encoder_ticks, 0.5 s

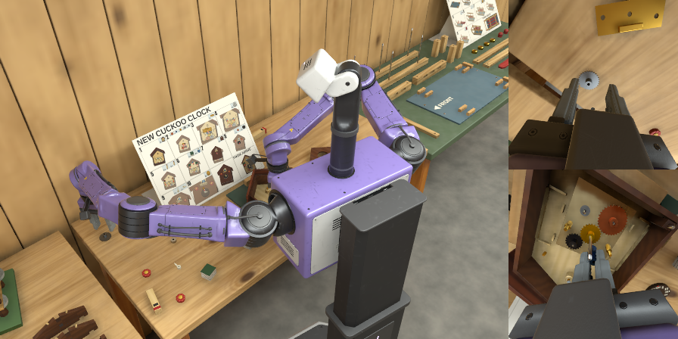R joints 111 16 70 118 80 82 24, 336 18 908, 0 0 -100, -74 67 0, 11. L joints 116 65 45 65 -43 -91 -21, 528 559 901, -1 -1 -100, -67 -74 2, 43. Torso joints 721. Base. Camera -691 637 2031, 68 -35 -64, -50 -87 -5
3314,2227,2848,3388,2953,2978,2327,11,3372,2784,2559,2791,1560,1008,1809,43,721,0,0,2048

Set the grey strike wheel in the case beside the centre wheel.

3314,2227,2849,3387,2953,2979,2326,0,3351,2773,2565,2758,1562,1019,1784,43,720,0,0,2048
